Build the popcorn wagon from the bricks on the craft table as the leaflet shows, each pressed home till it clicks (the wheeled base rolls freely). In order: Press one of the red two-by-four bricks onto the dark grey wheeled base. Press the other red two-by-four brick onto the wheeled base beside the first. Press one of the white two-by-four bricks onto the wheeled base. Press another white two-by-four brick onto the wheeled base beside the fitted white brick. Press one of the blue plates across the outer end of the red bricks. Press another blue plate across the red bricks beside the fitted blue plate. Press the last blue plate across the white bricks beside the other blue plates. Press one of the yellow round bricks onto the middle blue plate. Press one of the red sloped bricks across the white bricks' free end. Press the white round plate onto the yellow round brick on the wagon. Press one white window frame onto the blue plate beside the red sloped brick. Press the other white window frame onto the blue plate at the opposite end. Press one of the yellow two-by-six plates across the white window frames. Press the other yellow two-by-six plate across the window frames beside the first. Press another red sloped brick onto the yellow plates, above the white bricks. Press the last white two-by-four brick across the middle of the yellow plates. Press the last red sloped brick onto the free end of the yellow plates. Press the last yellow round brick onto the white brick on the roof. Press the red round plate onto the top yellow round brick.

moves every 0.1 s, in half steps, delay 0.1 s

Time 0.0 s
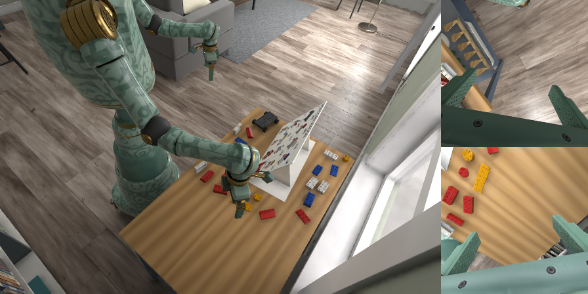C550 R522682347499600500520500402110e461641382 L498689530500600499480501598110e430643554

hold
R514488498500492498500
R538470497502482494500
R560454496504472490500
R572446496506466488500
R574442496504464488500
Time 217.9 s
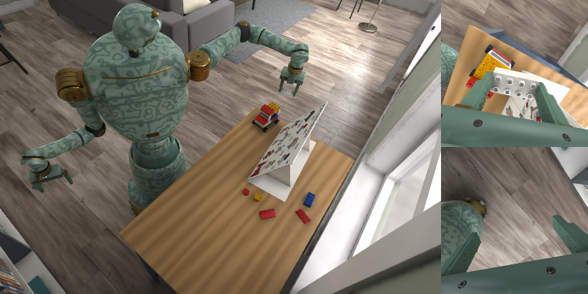C550 R326764401500600499408500461110e364727461 L597699506502600499589498455062e536641545

L424538474499554503500e468512525
L444536483499540503500
L465532488500526500500
L485520494500512500500
L495506497
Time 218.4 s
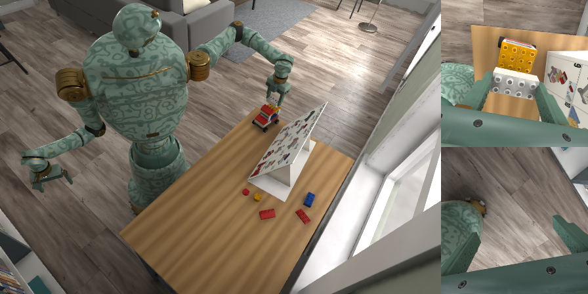C550 R327764401500600499408500461110e364726461 L582708501502600499567498426062e529644551

hold
hold
L501512504
L504526507
L502530506
L501526502
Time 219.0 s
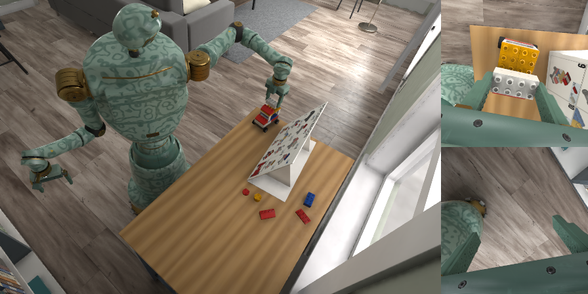C550 R326764401500600499408500461110e364726461 L583711501501600499567498426062e529645551

L497518499
L497512499
L497508499
L497506499
hold
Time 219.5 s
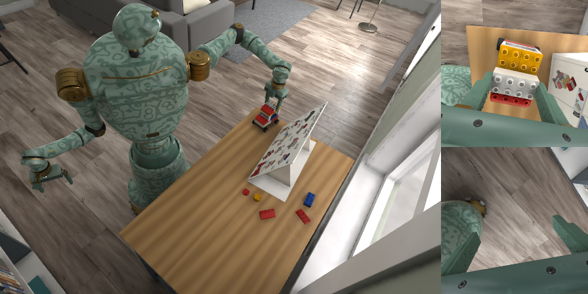C550 R326764401500600499408500461110e364726461 L582716501501600499567498426062e529646550

hold
hold
L502500499
L503502501
L501504502
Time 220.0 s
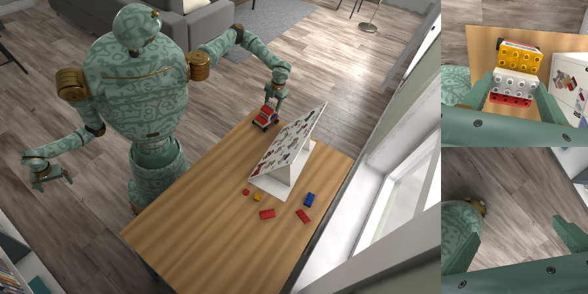C550 R326764401500600499408500461110e364726461 L582717501501600499567498426062e530647550

L501510502
L500516500
L500520500
L501522502
L501522502
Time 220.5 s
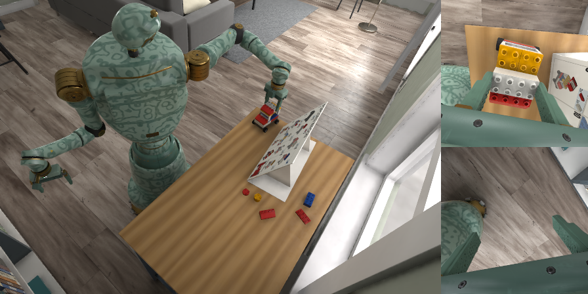C550 R326764401500600499408500461110e364726461 L582717501502600499567498426062e530647550

hold
hold
hold
L501512502
L501506502
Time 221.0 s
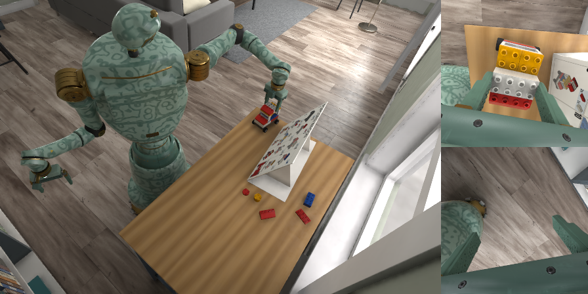C550 R326764401500600499408500461110e364726461 L582717501502600499567498426062e530647550

L501502502e495508504
L501500502500500500510e500508500
hold
L500494500
L499472498
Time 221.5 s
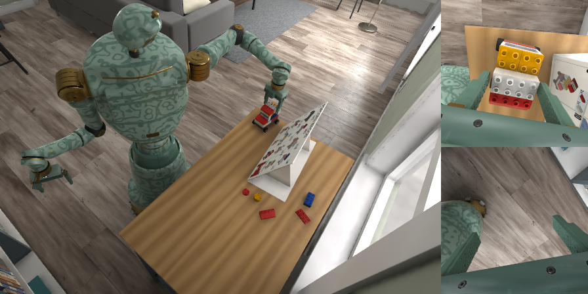C550 R326764401500600499408499461110e364727461 L583718501502600499567498426072e529648550

L498450492500498500500
L486442465500492500500
L475448430500486500506
L465466400500480500500e542506469
L458482385500476500500e555518457
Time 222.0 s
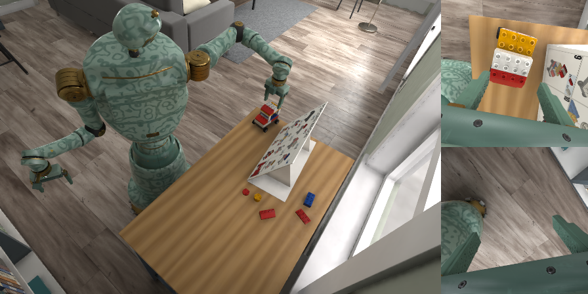C550 R326764401500600499408500461110e364726461 L580707494502600499571498429078e531644549

L456488380500476500500e564518445
L456490380500476500500e570516431
L456488380500476500500e571516422
L457490382498476501500
L456490380498476501500
